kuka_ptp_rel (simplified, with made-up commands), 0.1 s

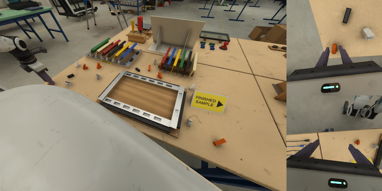R joints 107 73 -92 113 -80 101 -138, 390 -350 168, 0 0 -100, 0 100 0, 128. L joints 42 105 -79 57 111 -59 140, 157 835 28, -3 21 -98, 15 -96 -21, 42. Torso joints 363. Base. Head 35 52. Camera 132 43 475, 51 35 -79, 57 -82 0

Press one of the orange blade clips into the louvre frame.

L: PTP_REL {A1 0.00, A2 0.03, A3 -0.06, A4 0.07, A5 0.02, A6 0.09, A7 0.05}
L: GRIP(2.2)
